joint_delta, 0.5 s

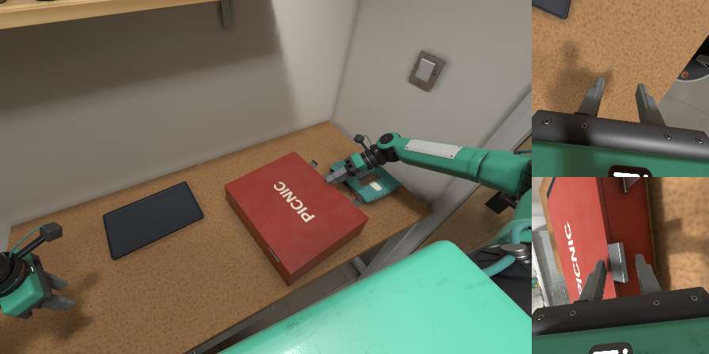R joints 39 72 -66 77 140 -58 -30, 542 -466 97, 22 75 -63, 13 -66 -74, 40. L joints 54 67 -68 126 74 -82 -13, 446 288 189, 4 -11 -99, -94 -35 0, 44. Torso joints 748. Base. Head -24 48. Camera 126 -33 737, 61 -27 -75, -41 -91 0

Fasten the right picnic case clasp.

R513492506459493465497495 B500500500 E500501
